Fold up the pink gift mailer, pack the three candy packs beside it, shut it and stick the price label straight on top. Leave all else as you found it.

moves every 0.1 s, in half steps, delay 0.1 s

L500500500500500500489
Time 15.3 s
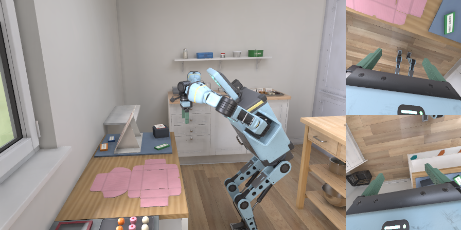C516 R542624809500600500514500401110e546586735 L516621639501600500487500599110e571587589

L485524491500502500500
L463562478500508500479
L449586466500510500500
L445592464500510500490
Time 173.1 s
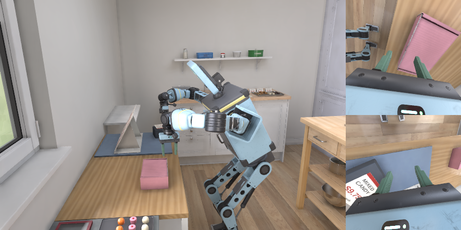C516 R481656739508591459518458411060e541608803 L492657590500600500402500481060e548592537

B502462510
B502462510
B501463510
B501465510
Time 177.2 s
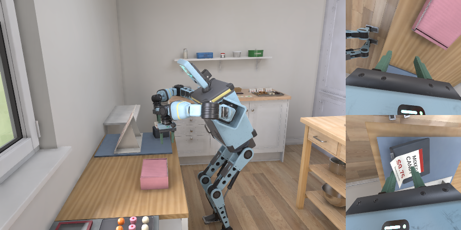C516 R465667774508596472526470408039e509608850 L487657634500600500404500470060e549592589

R498506501522500506487
R498506501522500506500
R500504503519500505488
R500504503518500504500
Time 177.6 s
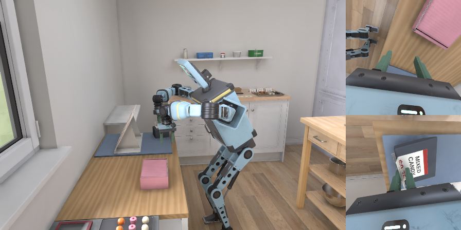C516 R465668774503599489527488404012e504605846 L487657634500600500404500470060e549592589

R500504500515500503500e483486485
R500504500510500503500
hold
hold
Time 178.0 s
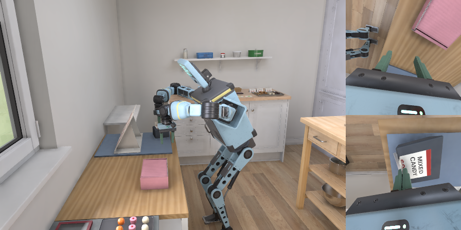C516 R465668774500600500527500404000e501603843 L487657634500600500404500470060e549591589

R500502500
R502490496
R503478490
R505468486
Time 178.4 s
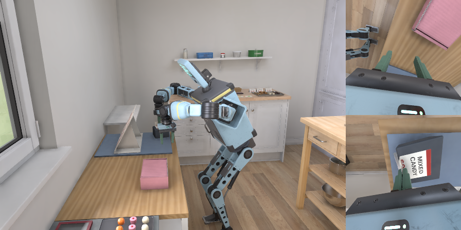C516 R465668774500600500527500404000e501603842 L487657634500600500404500470060e549591589

R505464486
R503458485
R503456485e496476488
R503452485e497470487
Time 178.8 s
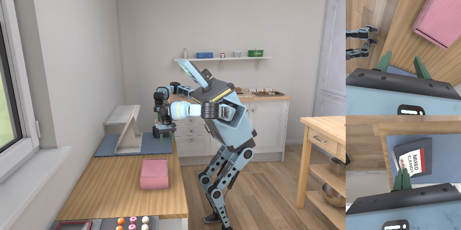C516 R466660771500600500527500404000e500600841 L487657634500600500404500470060e549591589

R505448486e497478490
R505440486e497476490
R503444488
R501466492
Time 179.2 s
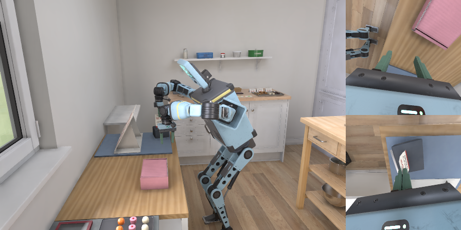C516 R467648768500600500527500404000e499594839 L487657634500600500404500470060e549592589

R500490497
hold
hold
hold
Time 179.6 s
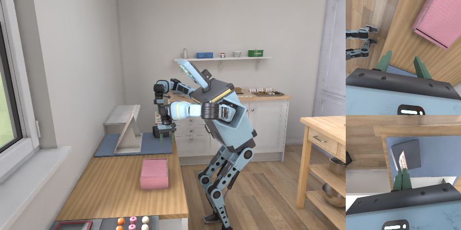C516 R467644767500600500527500404000e499592838 L487657634500600500404500470060e549592589

L491500495500520500500
L483500491500540500500
L479500489500546500500
L481500489500542500500
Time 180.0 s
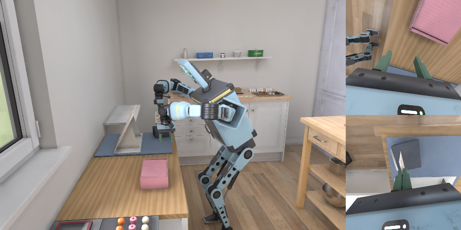C516 R467644767500600500527500404000e499592838 L485657633500600500401500485060e548593589

L489500493499526498500
hold
L500500500498502501500
hold
